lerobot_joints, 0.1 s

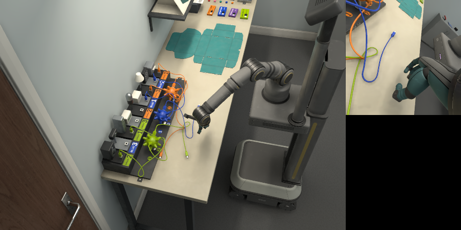R joints -53 48 -6 72 -8 80 162, 397 315 63, 16 20 -97, -32 -92 -24, 21, tips 13 16 91, 14 63 92, 5 36 62. Torso joints 573. Base. Camera 156 1371 1491, 22 -60 -77, -96 -27 -7
{"j1.pos": -52.9, "j2.pos": 47.8, "j3.pos": -6.1, "j4.pos": 72.5, "j5.pos": -8.2, "j6.pos": 79.9, "j7.pos": 162.3, "grip.pos": 26, "thumb_x.pos": 13.3, "thumb_y.pos": 15.8, "thumb_z.pos": 90.7, "index_x.pos": 13.5, "index_y.pos": 62.5, "index_z.pos": 91.5, "middle_x.pos": 5.4, "middle_y.pos": 36.4, "middle_z.pos": 62.5, "t1.pos": 572.9, "forward.pos": 0.0, "left.pos": 0.0, "turn_left.pos": 0.0}

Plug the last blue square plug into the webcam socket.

{"j1.pos": -52.9, "j2.pos": 47.7, "j3.pos": -6.1, "j4.pos": 72.5, "j5.pos": -8.2, "j6.pos": 79.9, "j7.pos": 162.3, "grip.pos": 32, "thumb_x.pos": 14.3, "thumb_y.pos": 11.8, "thumb_z.pos": 97.8, "index_x.pos": 12.5, "index_y.pos": 69.5, "index_z.pos": 100.5, "middle_x.pos": 5.4, "middle_y.pos": 36.5, "middle_z.pos": 61.9, "t1.pos": 572.9, "forward.pos": 0.0, "left.pos": 0.0, "turn_left.pos": 0.0}
